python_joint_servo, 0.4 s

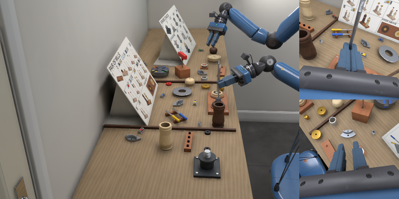R joints 16 31 93 46 -109 120, 629 -217 964, 29 63 -72, 91 -42 0, 20. L joints -5 -11 128 -35 -55 -147, 539 280 946, 86 40 -32, 42 -91 0, 5. Torso joints 604. Base. Camera 461 1769 1614, 23 -86 -45, -97 -24 -4
right.servo_j([0.283, 0.550, 1.618, 0.807, -1.897, 2.093])
right.gripper.move(0.020)
left.servo_j([-0.091, -0.186, 2.239, -0.616, -0.957, -2.566])
left.gripper.move(0.005)
torso.move(0.604)
base.move(0.000, 0.000, 0.000)

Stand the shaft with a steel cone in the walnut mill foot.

left.servo_j([-0.086, -0.204, 2.207, -0.632, -0.915, -2.535])
left.gripper.move(0.000)
